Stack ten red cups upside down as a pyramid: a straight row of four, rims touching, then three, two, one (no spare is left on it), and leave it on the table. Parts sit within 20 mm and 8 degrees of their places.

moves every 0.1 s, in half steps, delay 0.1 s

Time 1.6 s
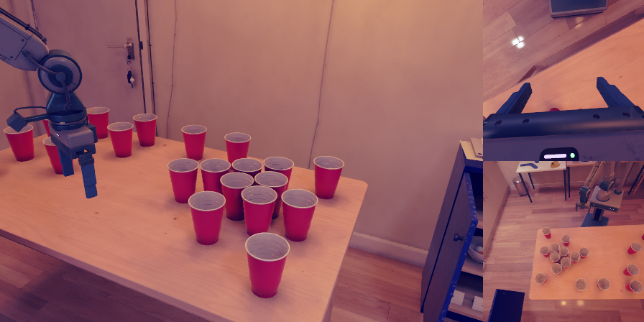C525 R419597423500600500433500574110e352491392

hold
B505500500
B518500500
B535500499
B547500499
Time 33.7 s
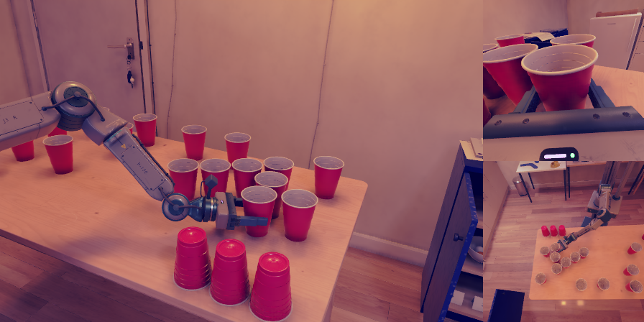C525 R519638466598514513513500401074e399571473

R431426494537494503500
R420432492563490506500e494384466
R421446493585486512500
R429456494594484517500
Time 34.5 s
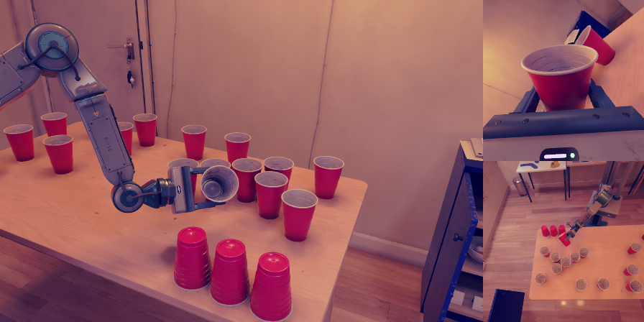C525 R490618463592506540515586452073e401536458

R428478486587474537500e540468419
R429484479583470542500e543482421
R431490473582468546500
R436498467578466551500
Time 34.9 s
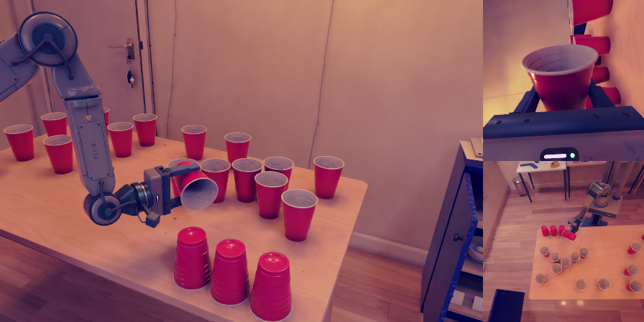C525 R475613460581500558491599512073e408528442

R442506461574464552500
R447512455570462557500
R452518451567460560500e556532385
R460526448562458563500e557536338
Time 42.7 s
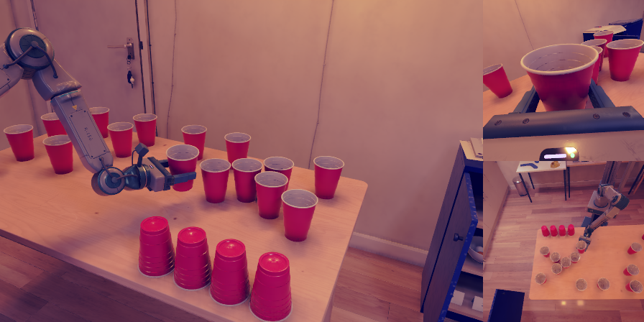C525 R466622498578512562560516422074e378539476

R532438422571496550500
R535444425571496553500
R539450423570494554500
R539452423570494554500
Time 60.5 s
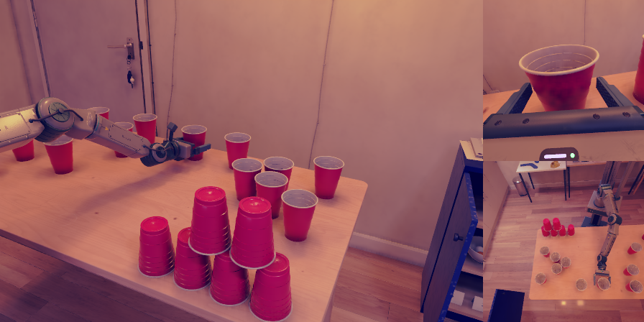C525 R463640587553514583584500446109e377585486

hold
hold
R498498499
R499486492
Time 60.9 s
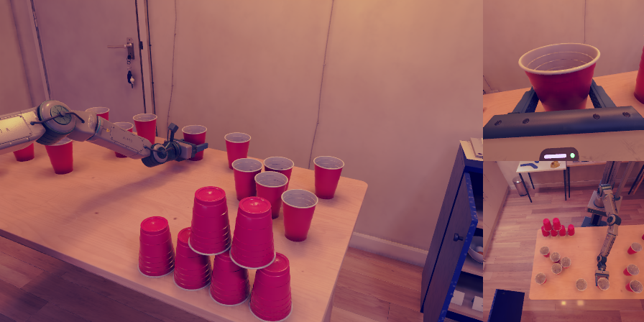C525 R463641588553514583584500446075e378586486

R500470482
R504444459502500501500
R509426431503500503500
R510418408509500511500
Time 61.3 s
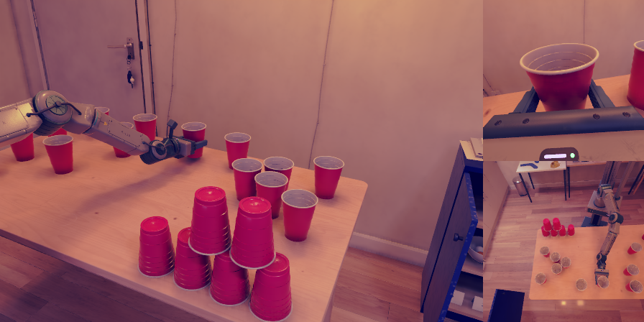C525 R463635583553514583584500446073e376577487

R510422396519498521500
R513430390527498536500
R514434388537498550500e546392442
R513438390543498560500e558402432
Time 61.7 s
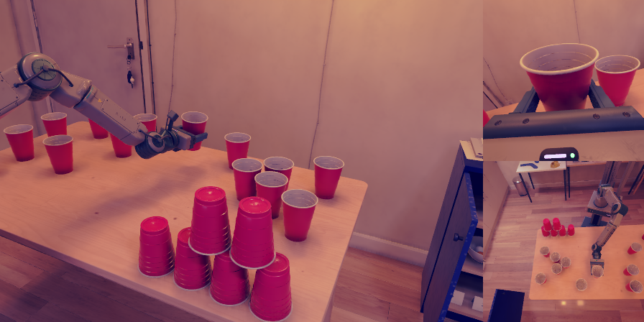C525 R465619562551512585583519448073e377553482

R511440391545498567500e559412424
R510444390545498570500e556420419
R508446389544498572500
R508450386544496572500
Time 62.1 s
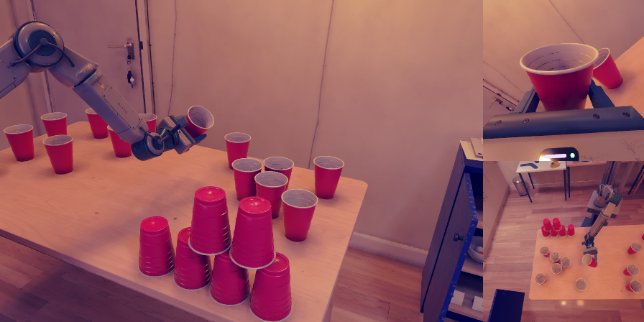C525 R467606539547506588562568462073e388534467

R508452386544496572500
R506456385543496573500
R506458385543496573500
R506462382543494573500
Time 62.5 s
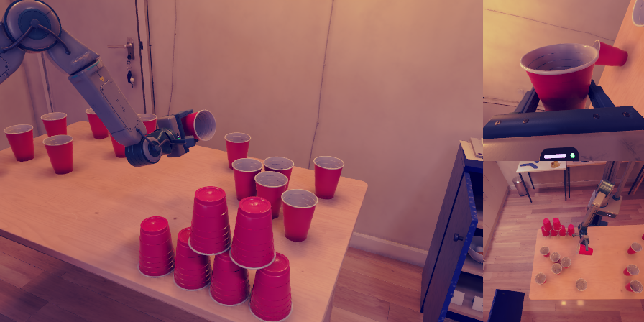C525 R468596515543502590518598490073e397522449

R505466380543494573500
R502470378543494573500
R502476378540494573500
R503482376540494573500
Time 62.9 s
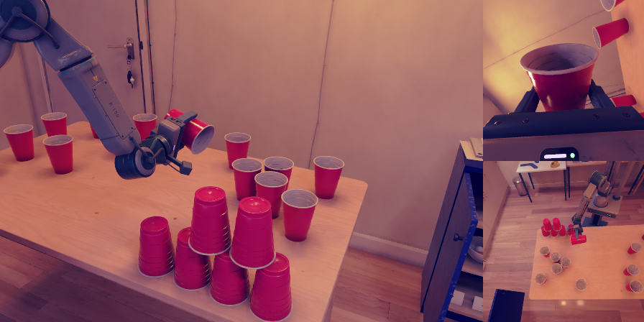C525 R469589490541496591466592520073e402515431

R501488375543494573500
R499498375543492573500
R497506374541492572500
R496520373536492565500
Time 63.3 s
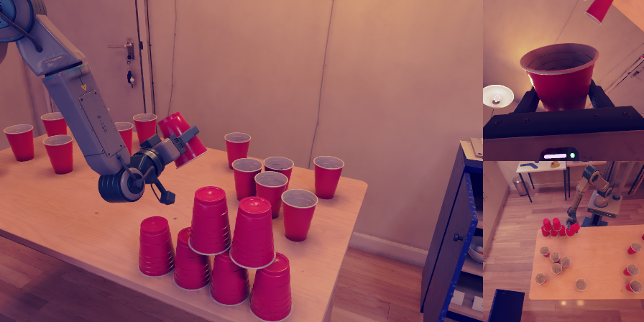C525 R468586465541490591425553540073e407513414

R494530374530492557500
R495550383523492544500
R495562398517496530500e545554425
R496556434508498515500e535548438
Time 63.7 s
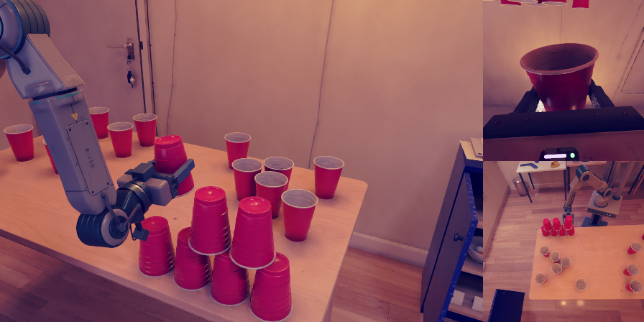C525 R467593439541487590410508543073e414518399

R497538466503498505500e520532454
R498520490e511518478
Re503506490
hold
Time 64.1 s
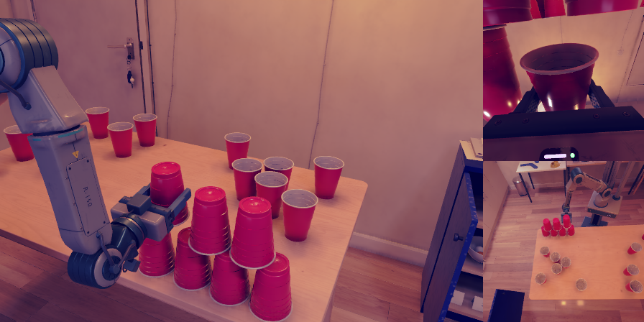C525 R466602429541486590409500542073e419526389

hold
R503514500
R504528501
R506532500
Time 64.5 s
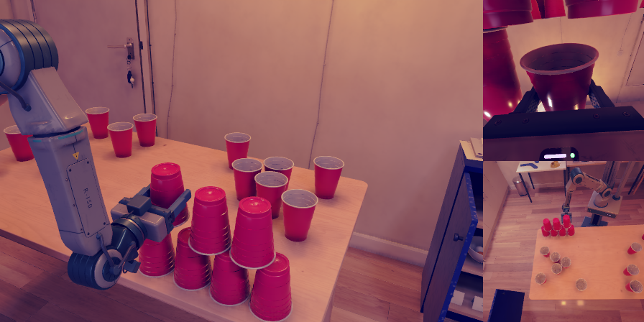C525 R466603429541486590409500541073e420526389

R506526500e513522485
R506520500e508516478
R504514498e504512480
R503508500e502508488
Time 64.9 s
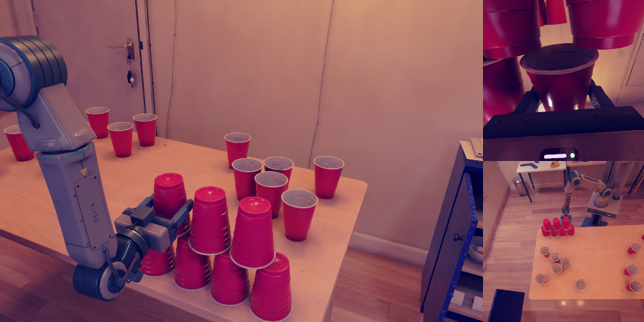C525 R467608429541486590409500542073e423531386

R500504500500500500512
hold
hold
hold
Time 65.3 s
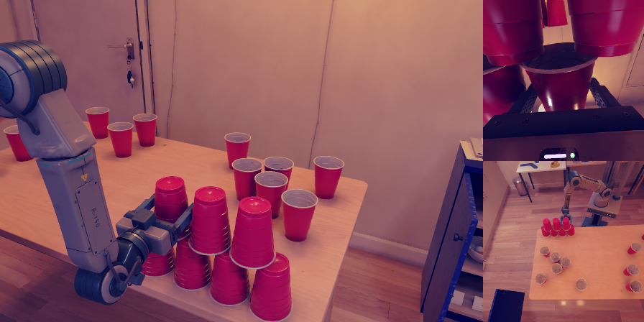C525 R468610429541486590409500542085e423533384

R500496500
R498484499
R497468495
R497446497497504497500
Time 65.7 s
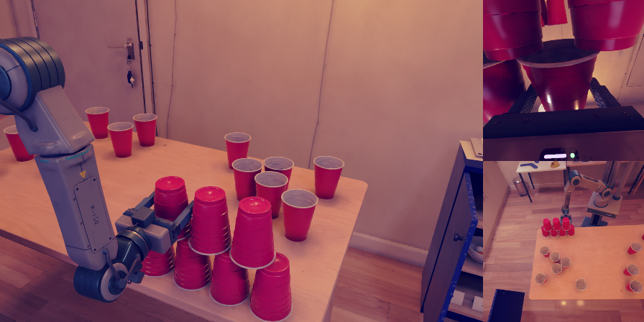C525 R467608429541486590409500542085e422531385

R499428507492506491500
R503414524481512476500
R510412538470518461509
R514416549459522447500
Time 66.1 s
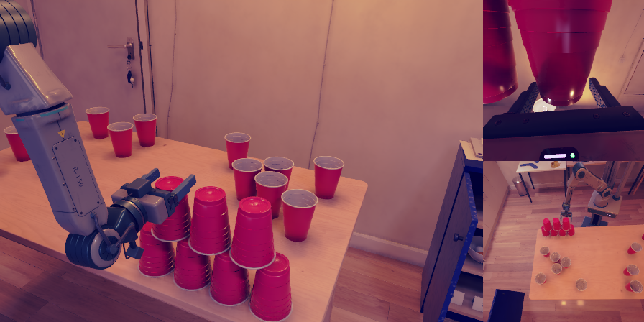C525 R468592432546490588413515547085e413518388

R517426557450524436512
R519438564444524434500
R518448571441522434505
R520464578440520435500
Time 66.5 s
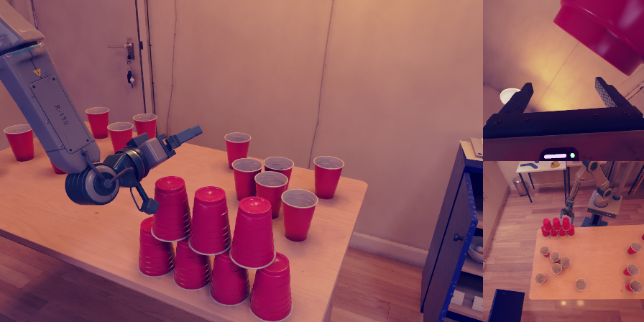C525 R472577444557498582440567543110e397503399

R521482583437518436500
R522504585435514437500
R524522583434514439500
R526542577433512440500
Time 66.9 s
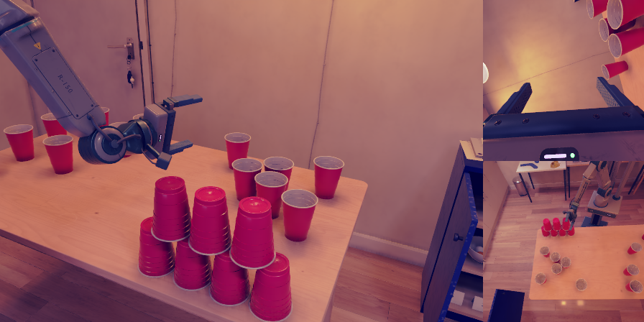C525 R476575462567505574484598508110e388498410

R526554575432510442500
R524566568429510442500
R522572564427508443500
R522574558426506445500
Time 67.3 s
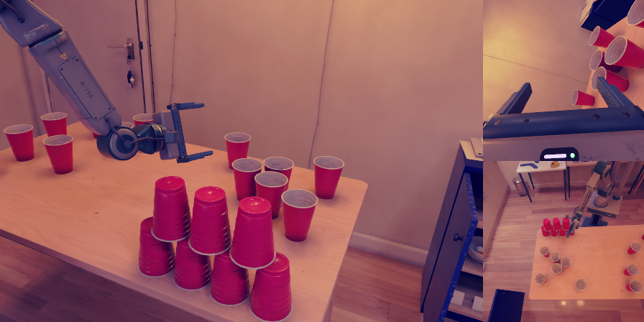C525 R482586477575510565524588458110e392504425

R521578555425506446500
R523582554424504448500
R523586554425502449500
R527594555433500456500
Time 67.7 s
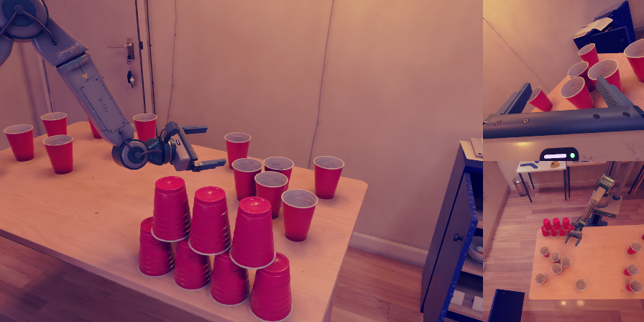C525 R486602489581514556548539421110e393517447

R531600556446498465500e490618607
R528582545467498480500e484608589
R519556530487498491500e485580561
R511526512497500497500e494544529
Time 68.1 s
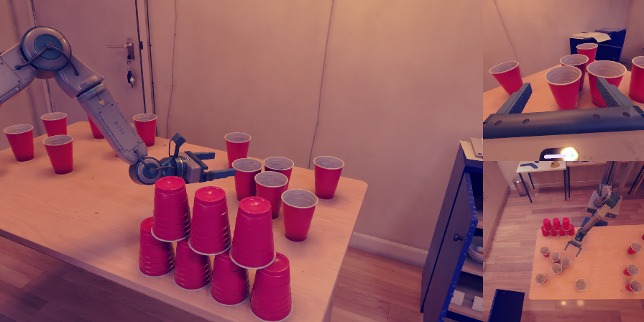C525 R492620499583514553554501416110e391539468

hold
hold
hold
R519518511
R540536524
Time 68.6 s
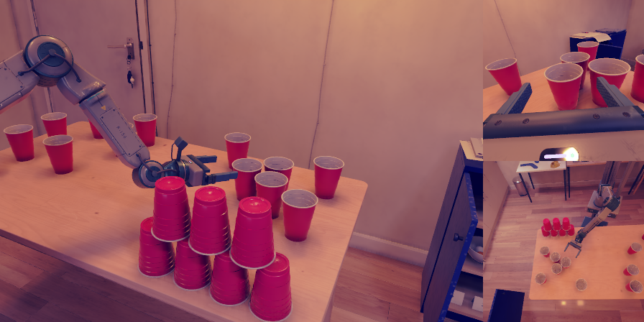C525 R493622500584514553553500416110e390544471

R556550532
R561552533
R558552534
R551548530e518580507
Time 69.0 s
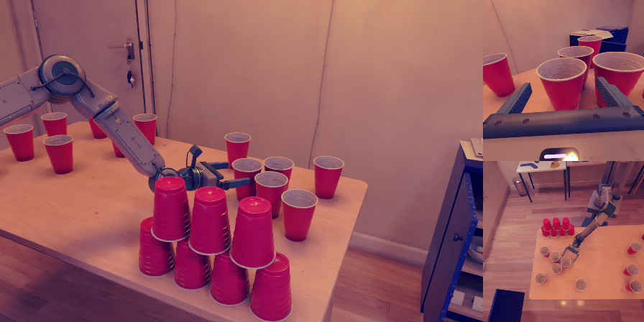C525 R503631506584514553553500416110e396557472

R537536524
R524524518500500500488
R516512509
R509510505500500500468
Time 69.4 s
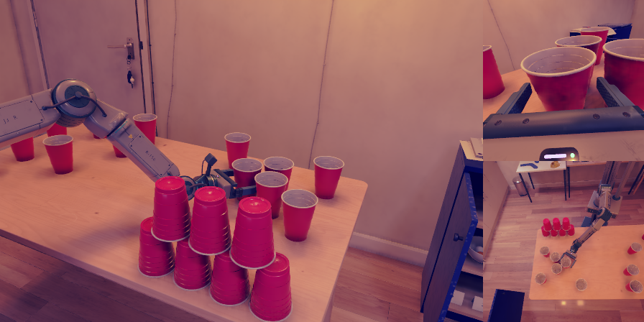C525 R512639512584514553554500416105e400570473

hold
hold
hold
R500498500500500500497
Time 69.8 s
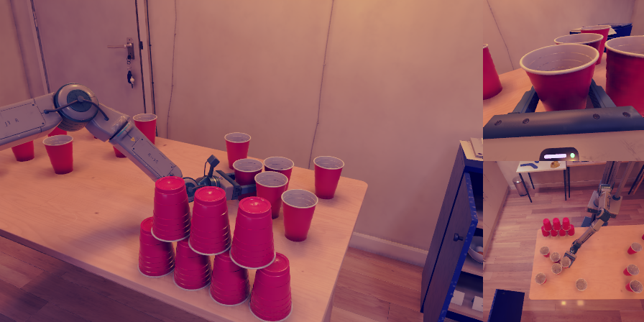C525 R513640512584514553554500416074e401571472

R498486499
R497470495
R493442486
R490422478501498498500
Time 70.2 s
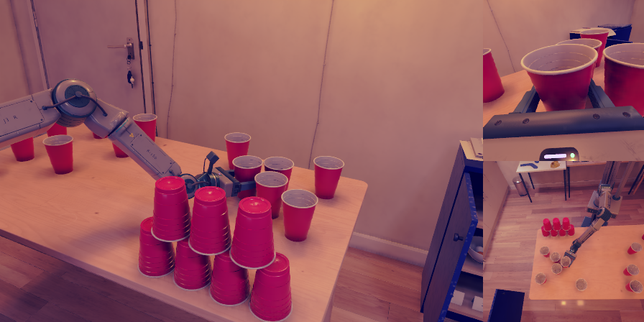C525 R512636511584514553554500416073e400569472

R489408472506498500500
R490406468513496503500e495414475
R493398462531494510500e509408455
R492394454548494520500e516402438
